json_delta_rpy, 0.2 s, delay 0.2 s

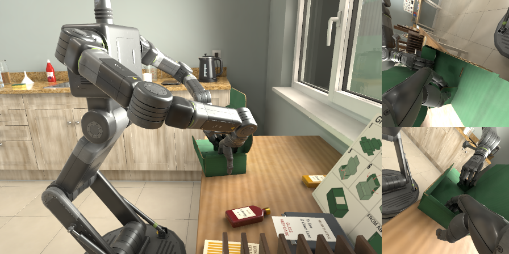R 453 -76 794, 0 0 -100, -40 92 0, 63, tips 15 16 125, 21 93 125, 4 93 125, -12 97 122, -27 97 106. L 394 147 801, 48 5 -88, -1 100 5, 0, tips 17 -41 124, 21 -54 125, 8 -52 125, -12 -48 120, -28 -50 110. Base. Camera 525 -955 1216, -21 93 -29, 98 21 -3

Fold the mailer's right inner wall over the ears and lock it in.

{"right": {"position": {"x": 0.2, "y": -1.3, "z": -3.2}, "grip": 0.54, "thumb": {"thumb_x": 0.1, "thumb_y": 2.4, "thumb_z": 0.3}, "index": {"index_x": 0.0, "index_y": -1.6, "index_z": 0.9}, "middle": {"middle_x": 0.0, "middle_y": -1.0, "middle_z": 0.0}, "ring": {"ring_x": 0.7, "ring_y": -1.1, "ring_z": -0.1}, "little": {"little_x": 0.4, "little_y": 1.0, "little_z": -1.5}}}
